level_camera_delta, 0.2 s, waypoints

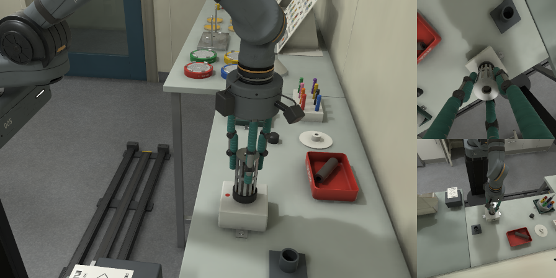R 84 485 646, 0 100 1, 0 1 -100, 45. Base. Camera 613, 1 54 84, 100 -1 0

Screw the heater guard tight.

R500500501500502500489 B500500500
